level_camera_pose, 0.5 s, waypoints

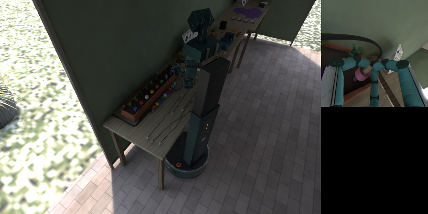R 151 1192 1742, -23 -1 97, 94 -26 22, 10, tips 0 -22 138, 5 3 136, -10 6 135. Base. Camera 2154, -1 73 68, 100 1 0
R538798686477499597594474522010t500500500i500500500m500500500 B500500500

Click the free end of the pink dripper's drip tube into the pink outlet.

R538798685476499597594474522030t500498499i513508501m491506502
